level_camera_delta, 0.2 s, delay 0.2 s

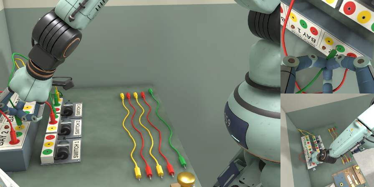R -299 368 673, -53 82 21, 0 25 -97, 1, tips 0 -9 133, 5 3 131, -8 6 133. Base. Camera 483, 0 42 91, 100 0 0

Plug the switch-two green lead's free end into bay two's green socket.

R492509493495501503499t500506496i495497497m507495494 B500500500
